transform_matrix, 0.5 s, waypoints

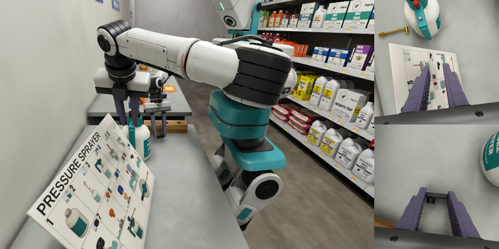R 347 -182 34, -9 34 -94, 97 26 0, 40. L 457 181 273, -3 -41 -91, -99 16 -4, 24. Base. Camera 399 787 536, -17 -90 -41, -98 16 6
right matrix: -0.242 0.966 -0.091 0.347 0.906 0.259 0.336 -0.182 0.348 -0.001 -0.938 0.034; gripper: 0.040
left matrix: -0.164 -0.986 -0.028 0.457 -0.898 0.161 -0.410 0.181 0.409 -0.042 -0.912 0.273; gripper: 0.024
base: 0.000 0.000 0.000

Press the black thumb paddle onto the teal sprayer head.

right matrix: -0.255 0.911 -0.324 0.365 0.687 0.406 0.603 -0.163 0.681 -0.069 -0.729 0.119; gripper: 0.030
left matrix: -0.486 -0.866 0.121 0.417 -0.811 0.395 -0.431 0.067 0.325 -0.308 -0.894 0.279; gripper: 0.036
